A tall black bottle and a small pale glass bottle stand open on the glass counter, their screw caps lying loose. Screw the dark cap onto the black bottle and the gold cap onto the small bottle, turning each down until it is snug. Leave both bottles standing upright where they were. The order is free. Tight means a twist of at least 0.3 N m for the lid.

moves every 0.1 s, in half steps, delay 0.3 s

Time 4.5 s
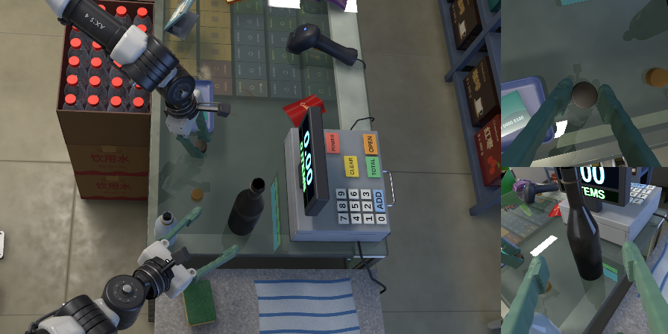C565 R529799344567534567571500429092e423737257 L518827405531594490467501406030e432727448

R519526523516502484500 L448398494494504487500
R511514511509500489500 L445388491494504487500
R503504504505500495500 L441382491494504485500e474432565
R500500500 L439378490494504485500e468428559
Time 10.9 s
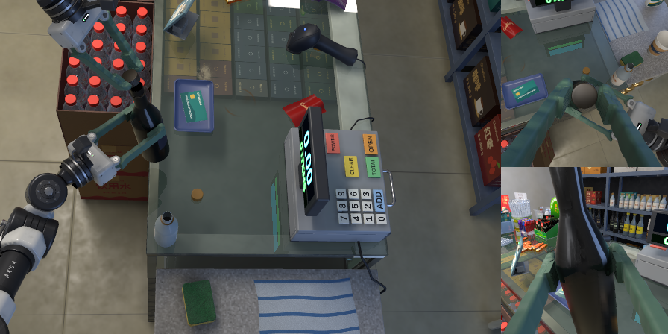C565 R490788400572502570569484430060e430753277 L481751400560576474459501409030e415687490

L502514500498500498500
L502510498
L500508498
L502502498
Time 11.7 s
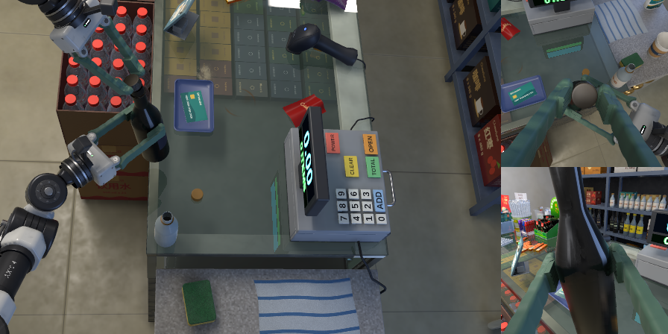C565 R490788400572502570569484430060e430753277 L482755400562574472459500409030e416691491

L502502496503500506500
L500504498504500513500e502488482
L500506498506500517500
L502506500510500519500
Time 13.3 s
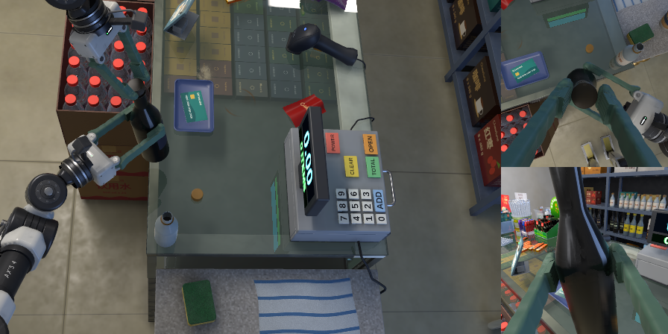C565 R490788400571502570569484430060e430753277 L484758400542588480459499409030e419687479

hold
hold
L498500500505500509500e493478479
L498500500510500519500e492464451
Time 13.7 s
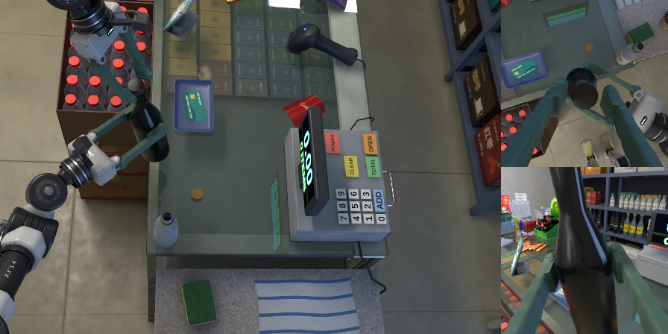C565 R490787400572502570569484430060e430753277 L484758399542589480459499409043e419687479

L496500500514500530500e494454421
L496498500518500534500e491452394
L496506501514500530500
L500488498508500517460e490480432
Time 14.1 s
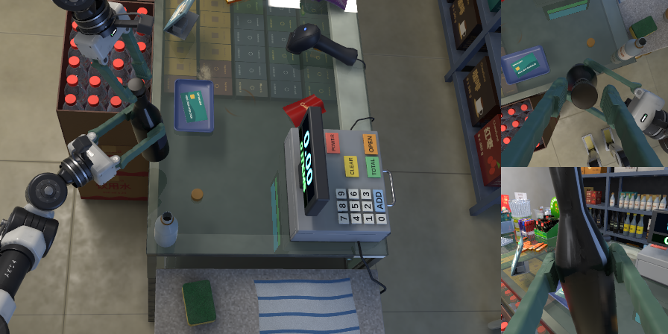C565 R490787400571501570569484430060e429752277 L484758400534593484459500409043e418680470

L498500504505498511460
L498498502502500502460
L498502502500500500460
hold
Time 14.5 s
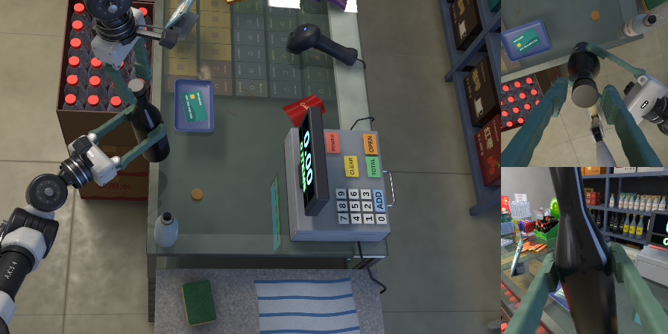C565 R491788399571502570569484430060e429753277 L483758399515599493459500409043e417676454

hold
hold
L498498500502506498500
L498498500502516498500e492488497
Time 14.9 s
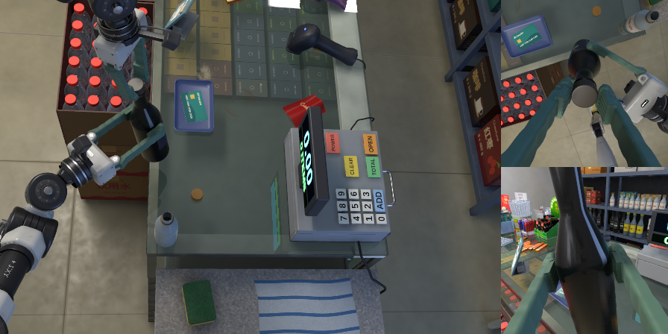C565 R490788400571502570569484430060e429753277 L483758400515599493459500409030e417677454

L498500500506538497500
L498500500511562495500
L498502500513584494500
L500498500515598494500e483476492
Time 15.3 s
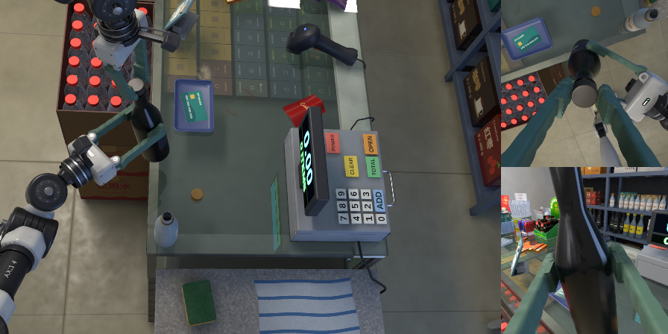C565 R491787400572502570569484430060e429752277 L483758400515599493451501413030e416675454

L498498500515604492500
L496500498515606492500
L498496498515606492500e478472485
L498500500517606494500
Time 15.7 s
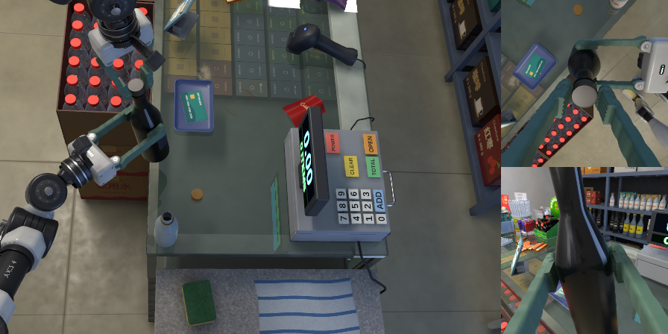C565 R491788400572502570569484430060e430753277 L484758400515599493409511460030e413671452

L498500500517606492500
L498500500515604492500
L498500500515598494500
L498500500515590494500
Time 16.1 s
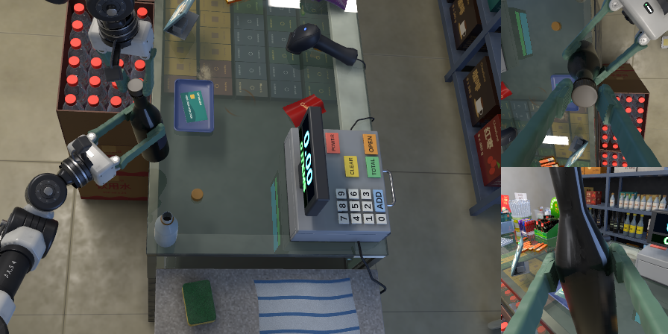C565 R490788400571502570569484430060e430753277 L483758400515599493408516536030e409665449

L496500498513586496500e495494495
L498498500513584496500e501502504
L498500500513584496500
L498502500513584496500e502502502
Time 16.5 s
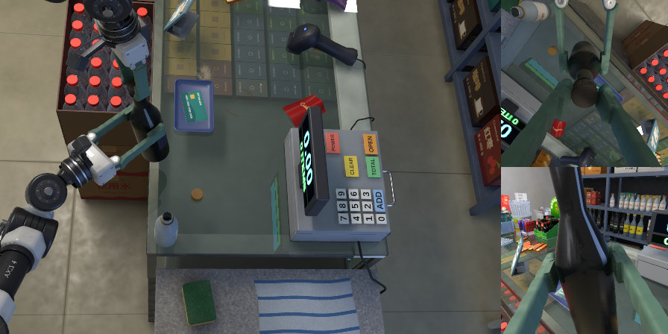C565 R490788400571501570569484430060e430753277 L483759400515599494455513588030e406663446

L498496500511584493500e503502508
L498498500511584493500
L498500500511586495500e501500504
L498498500513586496500e505504507
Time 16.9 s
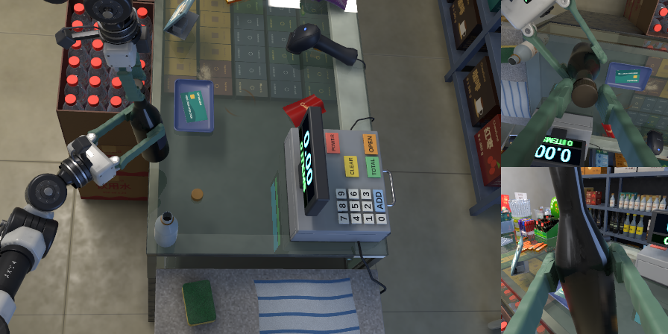C565 R490787400572501570569483430060e430753277 L483758400515599494515504599030e406663446

L498500500511584495500
L498504500511584495500e500500504
L498498500511586495500e500500504
L498498500513586496500e503504504
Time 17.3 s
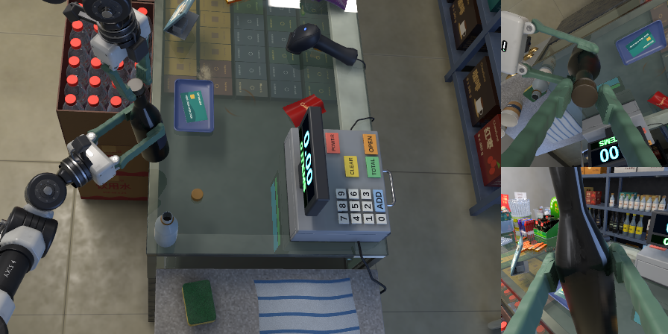C565 R490787400572502570569483430060e430753277 L483758400515599494570493571030e406663446

L498498500513586496500e502502500
L498498500512584498500e501500504
L498500500512582498500e502502500
L498500502512576498500e504504502
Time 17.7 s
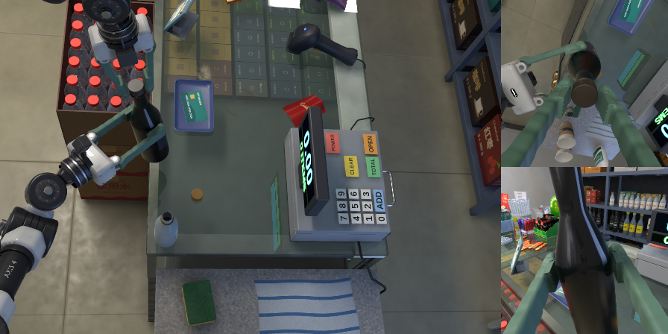C565 R490788400572502570569484430060e430753277 L484759400516599494598485516030e406663446

L496502501510568497500e507508505
L498498502508552499500e507506509
L498500500506530501500
L498500498502514500500e506506503
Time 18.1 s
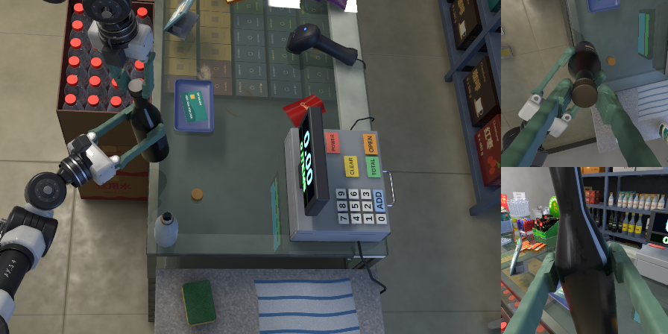C565 R490788400572502569568484429060e430753278 L484759400516598493590483460030e407664448

hold
hold
hold
L496500500504516499500e500500500
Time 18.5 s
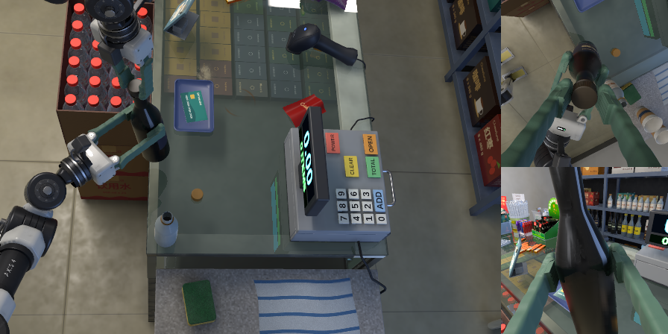C565 R491788399573501569568484428060e429754278 L484759400515599493581484444030e408665449

L498500500506530499500
L498500500506538499500e501502494
L500498500506536497500
L498500502504524499500
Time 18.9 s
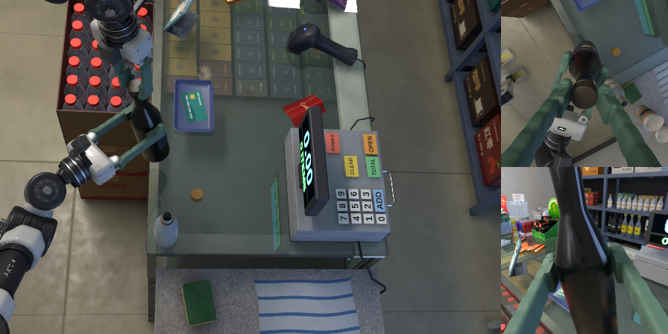C565 R490788400572501569568484429060e430754278 L483759400515599493577484439030e408665448

L498498502502512498500
hold
hold
L500500500502504500524
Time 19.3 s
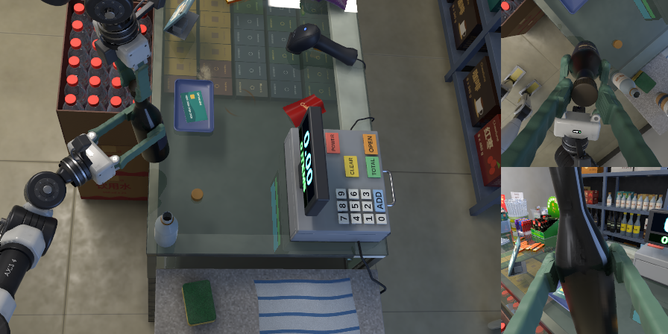C565 R491788400573502569568484428060e430753278 L483759400515599494565486425030e408665448

hold
hold
hold
L498496500
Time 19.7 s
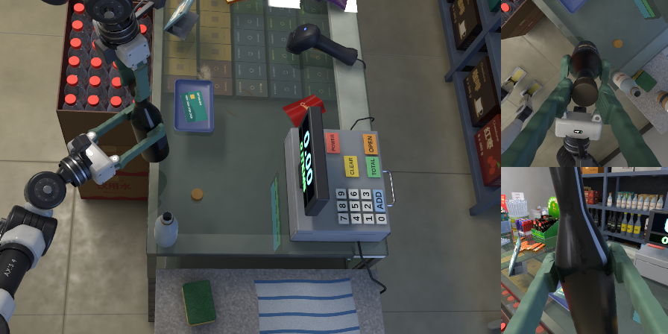C565 R490788400572502570569484429060e430753277 L483759400515599494564486424037e408665447

L496484501
L494472501
L490456503498496500500
R500496498 L483448506498490502500
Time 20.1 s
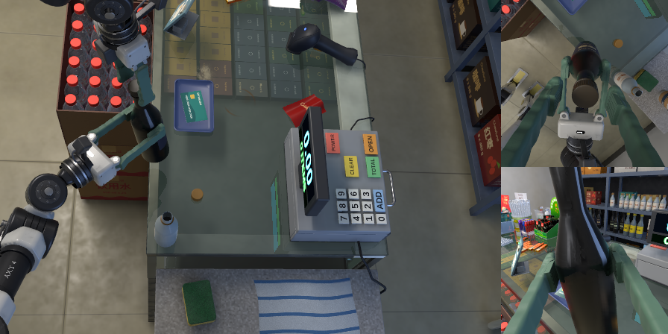C565 R490788400571502570569484430060e430753277 L483759400515599494563486424054e407664447

R510496485500500500500 L481454510496468501500e492490519
R524496469500500502500 L478474511492444503500e502500529
R547498443501500504500 L483490510487418506500e507506527
R566496424503502506500 L487496508485402508500
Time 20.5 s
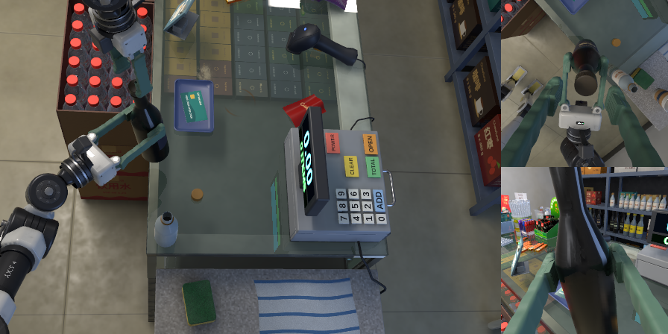C565 R491788399571502570569484430060e429753276 L481749401515599494567485428054e404661449

R572502410503500508500e484470448 L492502503485394508500
R576494405503500508500e484466454 L496498500485390506500
R594496409503502508500e490472470 L498500500485392506500
R613498417501502508500e499484492 L498502502483394506500
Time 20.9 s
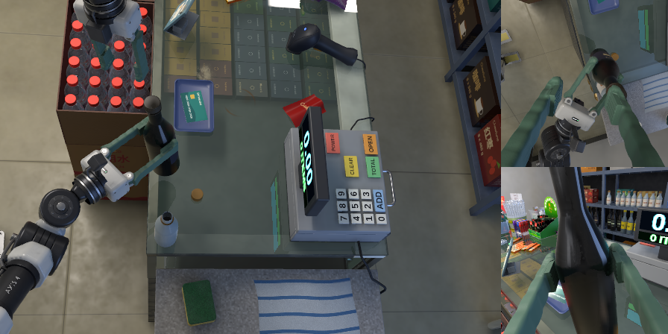C565 R501788387571504570570489429060e427748267 L478747403515599493597484482054e407663455

R621498437501502508500e508494515 L498506502483398506500
R616494458501502506500e512512530 L498510500481404504500
R601496478501502506500e513534540 L496516498482408502500
R580506490501502506500e511542544 L492526499480414499500
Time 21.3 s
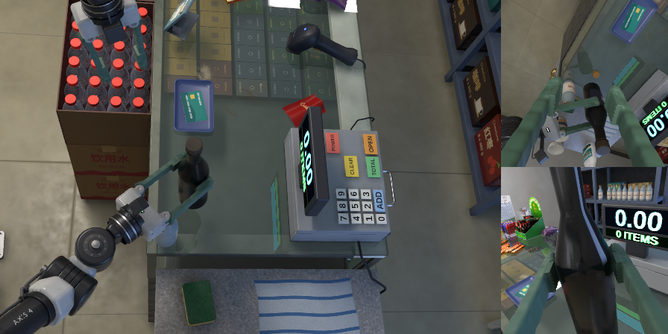C565 R523788368571507571571495430060e426744265 L477747403515599494581491558054e411668458

R561506498e512532548 L490528497478420497500
R546514504e514524550 L488532497474422495500
R526522505500502500500 L490536497472422497500
R507530505 L490538497470424496500
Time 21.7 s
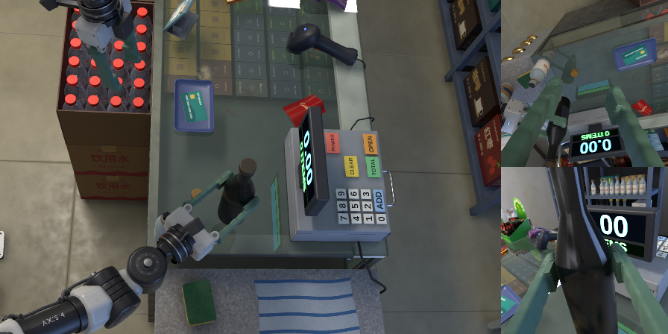C565 R543789363570509571571499430060e429751274 L477751402520598491528503596054e414674466

R500532502 L491540495468424498500
R498534500 L489540495466424500500e511542544
R498534500 L489542495464424499500e509540537
R498536502 L491542495462424501500
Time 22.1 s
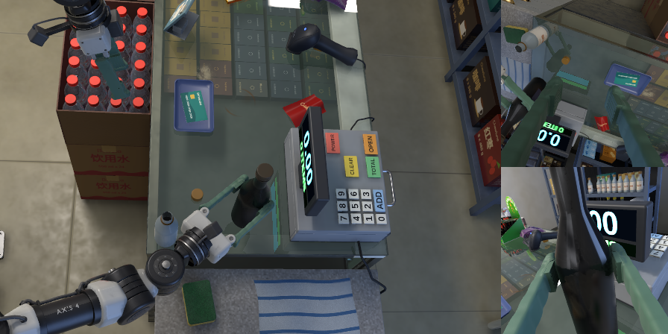C565 R548795364570510570571500429060e430757280 L475760401530594485473523594054e418684477

R498536502 L490542497457422503500
R500532502 L490540497455422504500
R498526500 L490536497453422506500
R498516498500502500500 L490530497452422510500e505540523
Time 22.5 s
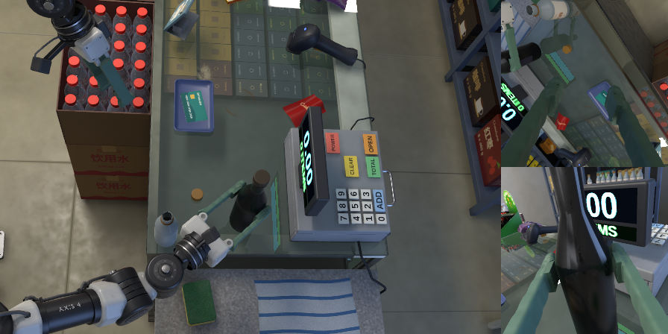C565 R548803364571509570571499429060e429763285 L474769400539590480429544556054e420693485

R498506500 L492524497452422514500e504532515
R498500502 L494516497451420518500e505530509
L496508500451418522500e503522506
L498504500451418524500
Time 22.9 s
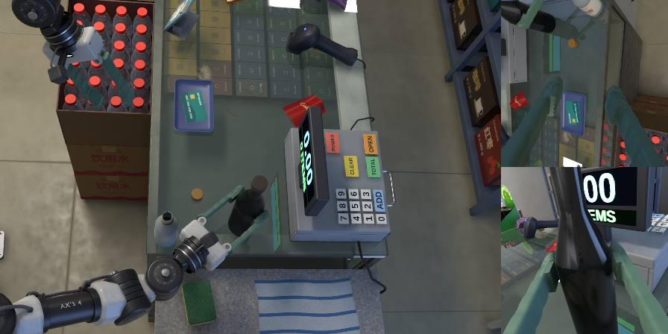C565 R548809364571509570570500429060e428766287 L472776400548584475412547492054e421702489

L498502500452420526500
L498500500461436521500e502506502
L498498500474456513500
L498500500487478506500e498492500
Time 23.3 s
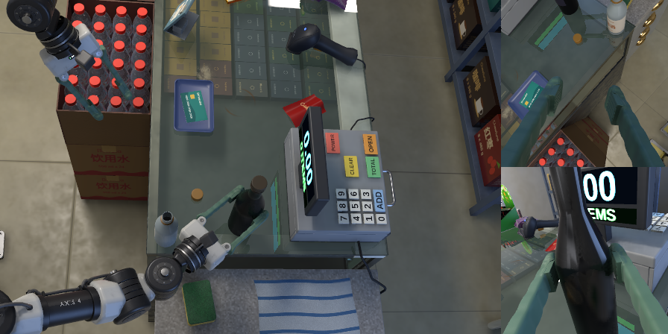C565 R548809364571509570570499429060e428766288 L472778399549583474431519430054e422707490

L498498500496492501500
R500498500 L500498502498498500500
hold
hold
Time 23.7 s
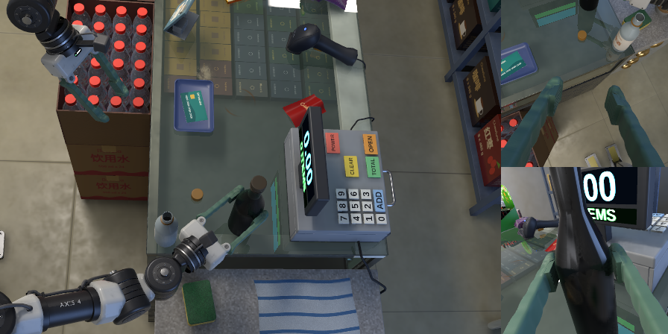C565 R548809364571509570570499429060e428767288 L472778399549583474453501412054e422706490

hold
hold
R500500500500500500532
hold
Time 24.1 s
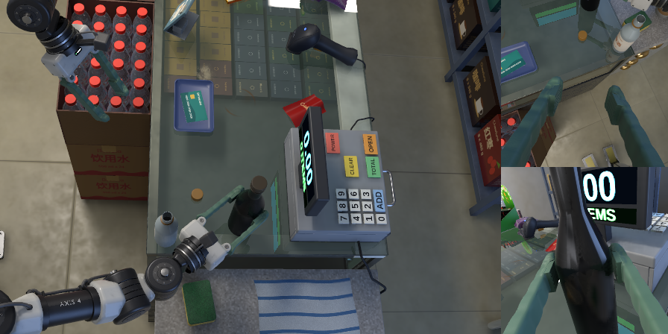C565 R548809364571509570570499429060e428767288 L471778400549583474453500412054e422706490

hold
hold
hold
hold
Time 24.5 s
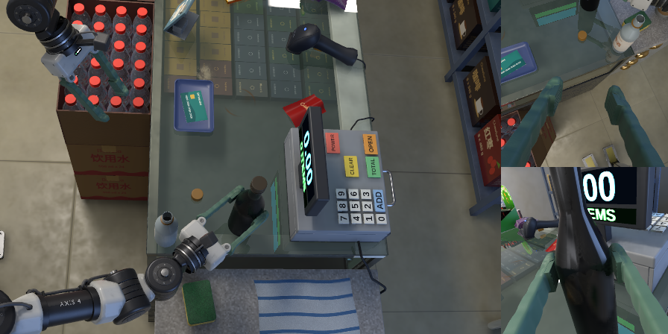C565 R548809364571509570570500429069e428767289 L471778399550583474453500412054e422706490

R498500500
R489498491 L502502498
R478494479 L509508495
R463490459500500502500e493466427 L524524489
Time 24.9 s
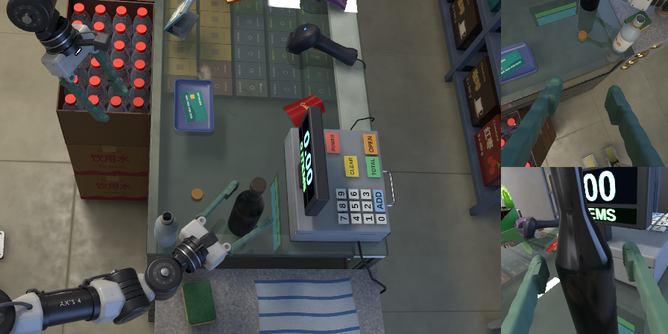C565 R548809364571509570570500429092e428767288 L471778399549583474453500412054e422706490

R446486447500500504500e486452403 L539542481
R443480442495504509500e481436395 L547554478
R445476453490506517500 L551556476
R449470459487508521500 L551554478
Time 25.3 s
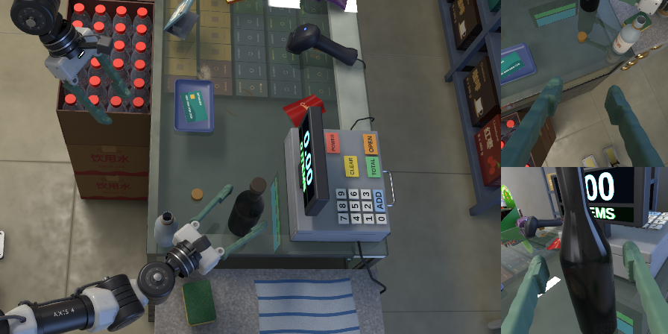C565 R542808358571510569570500428092e426761274 L475781398549583474453500412054e424710488

R449474469482510528500 L551560478
R456472478477514535500 L558562475
R462466485475518541494e500392482 L560564471500498500500e514538455
R464468485474518543500e508392503 L560568473e514536453
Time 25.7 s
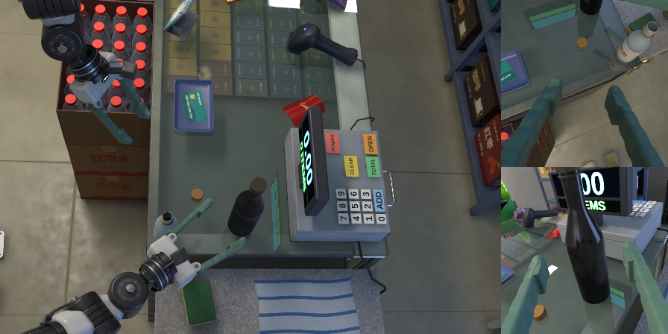C565 R530803348573524564565503424092e421745256 L486793393549583474453500412054e428719481

R464466485472518543500e515396524 L560566473e512540453
R460472485472520543500e519404541 L562568473e510546451
R438474482473520537500e512414536 L564566472e507544442
R410488479476518529500e500432518 L564570472e504546436
